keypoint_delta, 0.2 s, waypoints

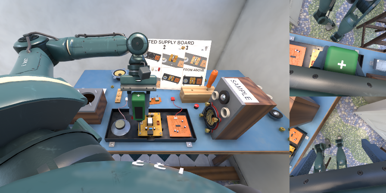R 389 216 104, 0 100 0, 77 0 -64, 110. L -20 324 258, -1 86 -51, -100 0 0, 42. Base. Head 40 45. Camera 524, 0 70 71, 100 0 0

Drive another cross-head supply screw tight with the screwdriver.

R500500500 L500512500510500500490500500 B500500500
